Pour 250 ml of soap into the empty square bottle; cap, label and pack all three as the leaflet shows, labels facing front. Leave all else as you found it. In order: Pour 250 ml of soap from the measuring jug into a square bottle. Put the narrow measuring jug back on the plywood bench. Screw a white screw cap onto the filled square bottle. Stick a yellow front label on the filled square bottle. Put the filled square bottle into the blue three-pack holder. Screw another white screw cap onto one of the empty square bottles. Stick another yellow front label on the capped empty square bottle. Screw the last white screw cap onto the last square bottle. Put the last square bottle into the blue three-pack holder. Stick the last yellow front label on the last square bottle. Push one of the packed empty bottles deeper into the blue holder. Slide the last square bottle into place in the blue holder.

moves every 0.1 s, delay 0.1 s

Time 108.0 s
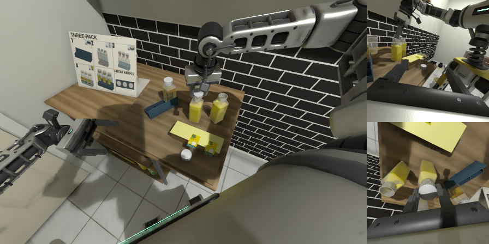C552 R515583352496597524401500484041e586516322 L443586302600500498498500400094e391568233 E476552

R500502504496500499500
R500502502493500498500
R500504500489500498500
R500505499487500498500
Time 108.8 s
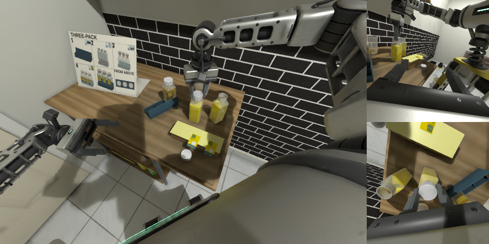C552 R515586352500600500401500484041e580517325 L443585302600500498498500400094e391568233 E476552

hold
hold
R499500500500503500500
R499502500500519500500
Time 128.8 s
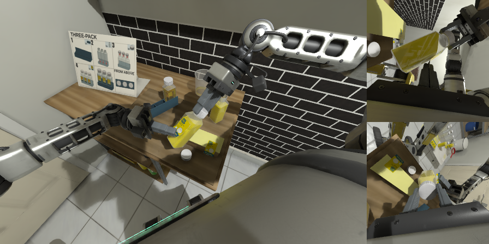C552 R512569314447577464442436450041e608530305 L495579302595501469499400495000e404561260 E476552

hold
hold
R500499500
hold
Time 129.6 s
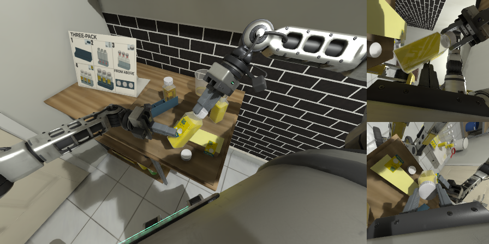C552 R512569314447577464442436450041e608530305 L495579302595501469500400495000e404561260 E476552

hold
L501500500501500500512
hold
L500502500
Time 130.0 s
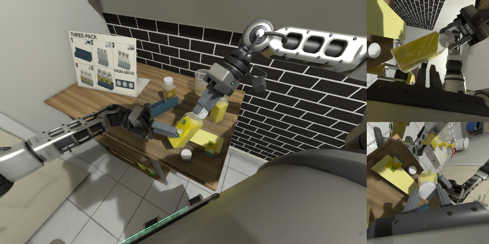C552 R513570314448577465441437449041e608530305 L495579302595501469499400494012e404561260 E476552

hold
L499502500
L496505498
L493508496
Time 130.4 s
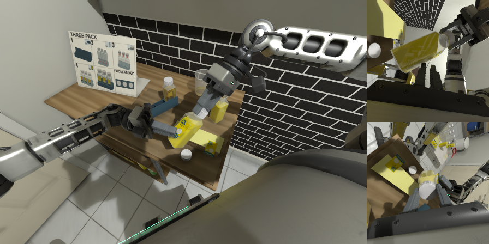C552 R512569314447577465441437449041e608530305 L495579302595501469499400494011e404561260 E476552

L491510495
L491510495
L494506496
L498502498
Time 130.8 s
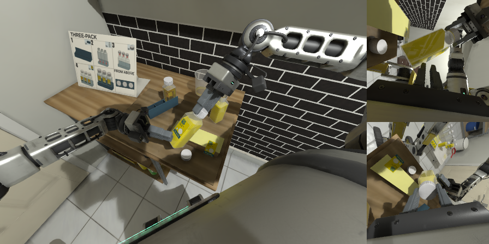C552 R512569314447577464442436449041e608530305 L491583300595501469499400494012e402562258 E476552

hold
hold
L499496499499500500488
L499492499
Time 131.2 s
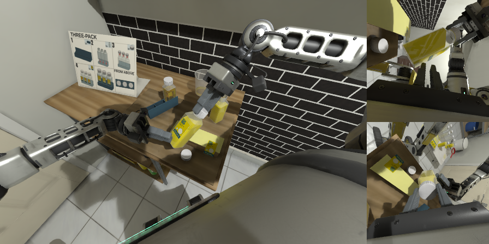C552 R512569314447577464442436450041e608530305 L491583300595501469500400494012e402562258 E476552

L506489503
L514489507500500499500
L513494507
L508501504
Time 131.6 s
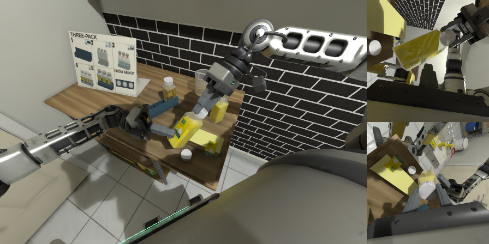C552 R512569314447577464442436450041e608530305 L495578301595500469499400495000e403561259 E476552

L505504503
L505505503
hold
L502501501
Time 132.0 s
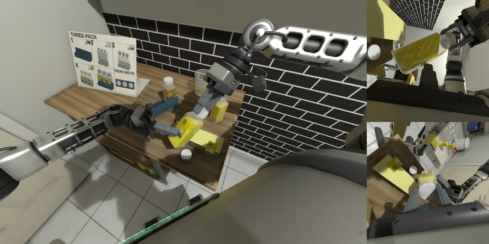C552 R513569314448578465441438449041e608530305 L497580303595500469498400495000e406562261 E476552

L501491500
L502483500
L505486501
L506496503
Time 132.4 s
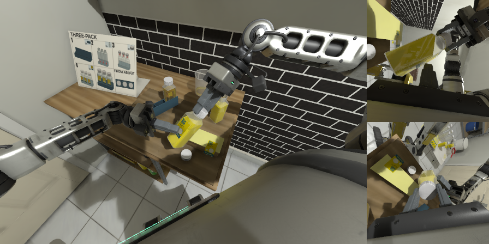C552 R512569314447577464442436450041e608530305 L498575303595500469499400495000e405560262 E476552

L506502504
L505503504
hold
R498498498499499502500 L502500501
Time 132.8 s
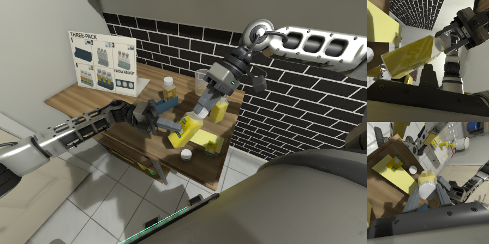C552 R513569314448578465441437449041e608530305 L499576304595500469499400495000e407560263 E476552

L502491500
L502483500
L505486502
L506496504e504495506
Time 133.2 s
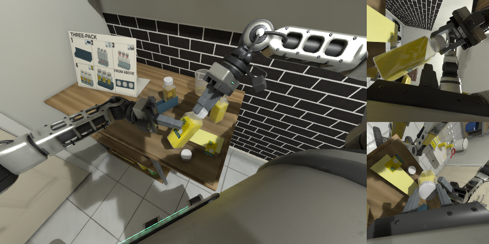C552 R512569314447577464442436449041e608530305 L500571304595500469499400495000e406559264 E476552

L506502504
L504503503
L503502501
hold
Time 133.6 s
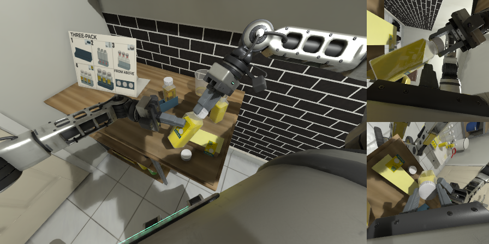C552 R513569314447577465442437449041e608530305 L502572306595500469499400495000e408558265 E476552

L502501500
hold
hold
L491500494
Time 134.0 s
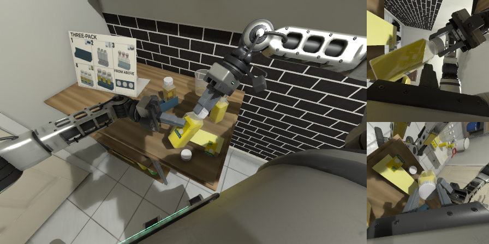C552 R513569314448577464442437449041e608530305 L502572305595500469499400495000e408558265 E476552

R496498502498502501500 L479500488502500500513
R484499520497515493500e485497517 L467503488511498498500
R470500539497528485500e469495532 L460506493522496496533
R462500549496535481500e456492540 L453511498533495494500
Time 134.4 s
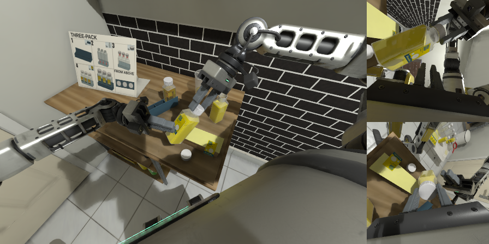C552 R506570322450582473426443464041e601529312 L489573301596503472497402479033e399558257 E476552

R461500550495537481500e450489538 L450513500540494493521
R461500551496538481500 L449514501543494493500
R462500551496538481500 L448514502544494492520
R462500550496538480500 L448515502544494492500
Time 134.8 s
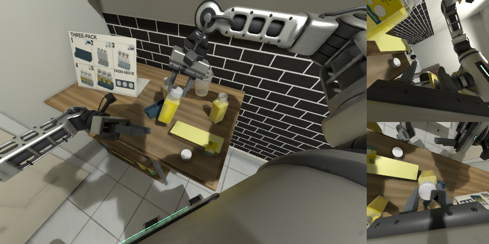C552 R490570343466594490407468514041e577524327 L468579302599506484492433426074e391562243 E476552

R464499548496538480500 L449514502543493492520
R468498542497533483500 L456511502537494493500
R474499535498527486500 L464509501531495495500
R478499530499523488500 L469508501528496496500
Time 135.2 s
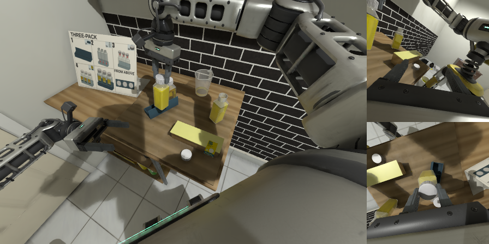C552 R476570361488599496419493558041e547519331 L449584302600502496496483402094e390566234 E476552

R486499519499516492500 L479505500518498497500
R494499508 L492502500507499498500e500499500
hold
R501499500501500500500
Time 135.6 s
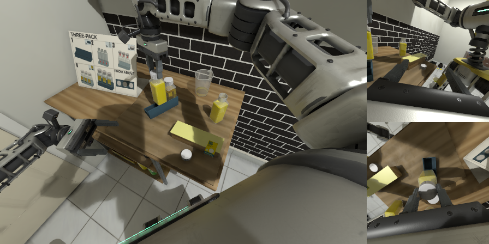C552 R472570366495600496428499569041e536518330 L443586302600500499499500400094e390567233 E476552

hold
R500499500500500499500
hold
hold
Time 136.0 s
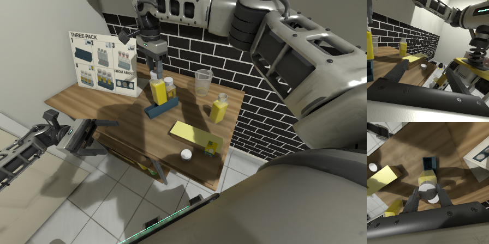C552 R472570366496600497428499569041e536518330 L443586302600500499499499400094e390567233 E476552

R498500505500501500500
R496502509500502500500
R497510509
R498517505501501500500
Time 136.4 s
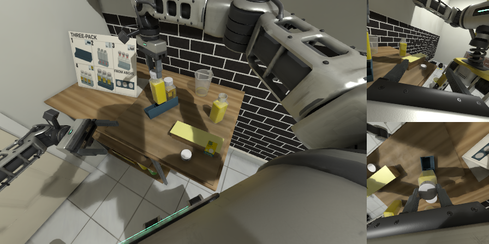C552 R471572369496600496429500571041e533520329 L443586302600499499499499400094e390567233 E476552

R500519502
R500517500
R500513500
R500509500
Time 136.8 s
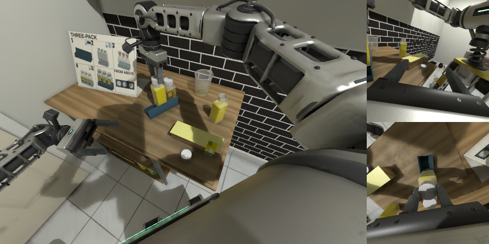C552 R471580369496600497430499571041e532523329 L443586302600500499499499400094e390567233 E476552

R500505500
hold
hold
hold
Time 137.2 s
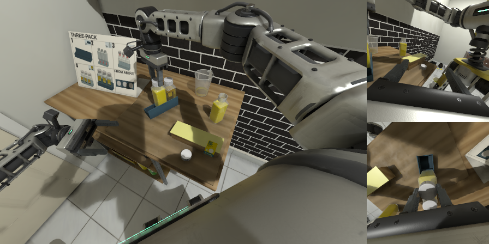C552 R471582369496600497430499571041e532524329 L443586302600500499499499400094e390567233 E476552

R500505500
R500512500500500499500
R500513500
R500509500500500500516
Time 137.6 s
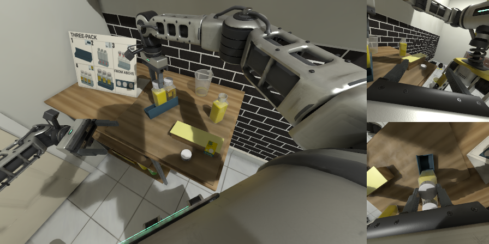C552 R471585369497600497430500571041e532525329 L443586302600500499499499400094e390567233 E476552

R500504500
hold
hold
hold
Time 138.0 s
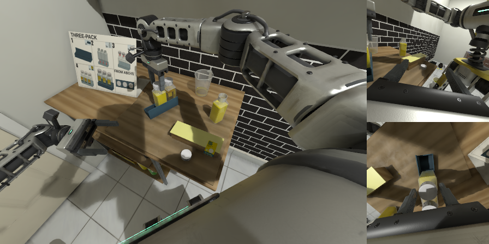C552 R471587369496600497430499571057e532527329 L443586302600500499499499400094e390567233 E476552

hold
R500486500
R500473500500500500504
R501478496
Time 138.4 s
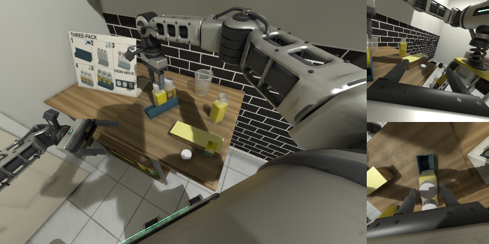C552 R471583369496600497430499571058e532526329 L443586302600500499499499400094e390567233 E476552

R503493489500499500500
R506500473500498499500
R509500457500497499500e532490504
R511499447500496500500e534490503
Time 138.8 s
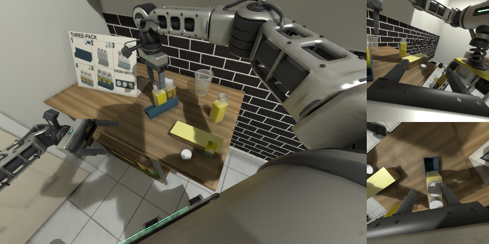C552 R473579358497600498428499569061e541521331 L443586302600499499499499400094e390567233 E476552

R513500442500496500500
R513500441500496499500
R513501441500496499500
R514505444500496499500
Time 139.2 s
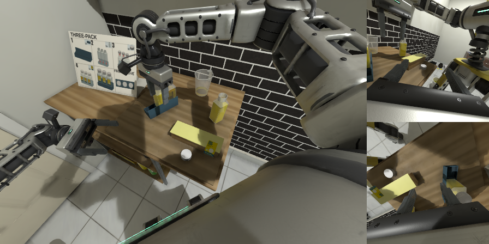C552 R478579337498600499424499565061e550519331 L443585302600499499499499400094e390567233 E476552

R517510448500496499500
R521519455500496499500
R525527461500496499500
R528535468499497499500e517513500
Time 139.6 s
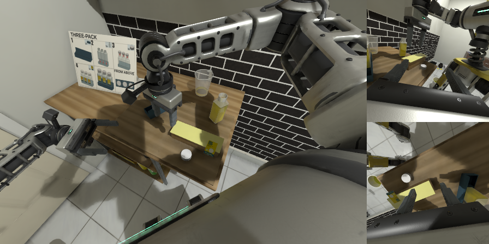C552 R488586315499600500420499560061e558521331 L443585302600499499499499400094e390567233 E476552

R530541473499496499500e516515499
R532544475500496499500e517520498 Le500502500
R532544476500496499500
R523530483500497500500
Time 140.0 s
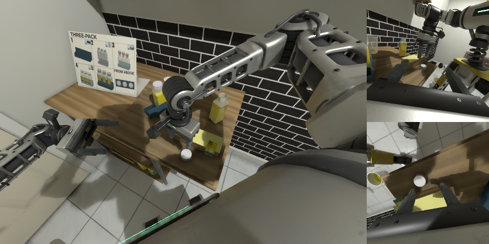C552 R501604304500600500417500556061e565529330 L443585302600500499499499400094e390567233 E476552

R510514493
hold
R500500500
hold
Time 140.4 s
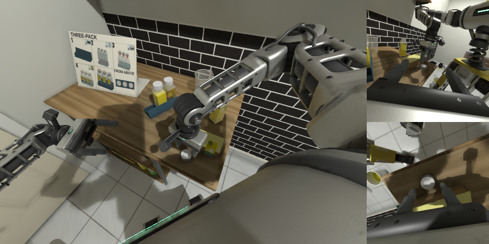C552 R504608302500600500416500555061e567531330 L443585302600500499499499400094e390567233 E476552

R500509500
R499522500
R499529500
R500526500501500500493
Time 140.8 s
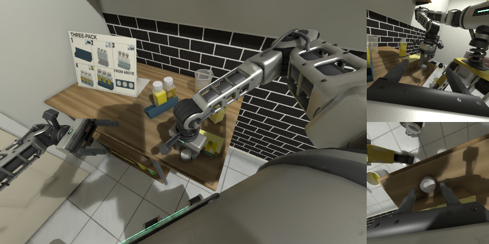C552 R503616302500600499416500555061e565536330 L443585302600500499499499400094e390567233 E476552

R500518500
R500508500
R500502500
hold
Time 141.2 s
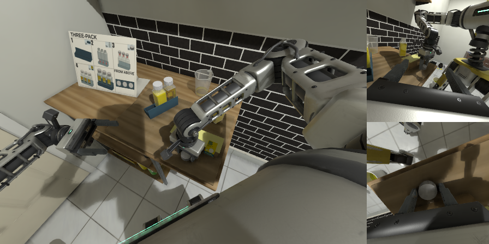C552 R503620302500600500416500555054e564538330 L443585302600500499499499400094e390567233 E476552

R500500500500500500460
R500500500500500500460
R500500500500500500490
R500500500500500500490
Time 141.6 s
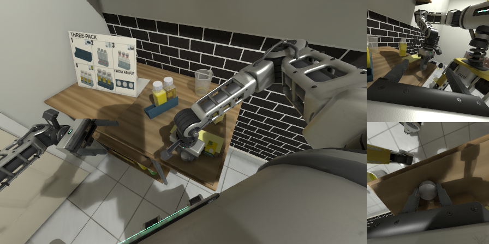C552 R503620302500600500416500555041e564539330 L443585302600500499499499400094e390567233 E476552

R500500500500500500490
hold
hold
hold
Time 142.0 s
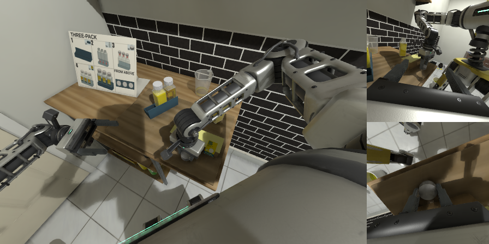C552 R503620302500600500416500555041e564539330 L443585302600500499499499400094e390567233 E476552

R501485501
R502469503
R505458508e513472499
R509454512499499499500
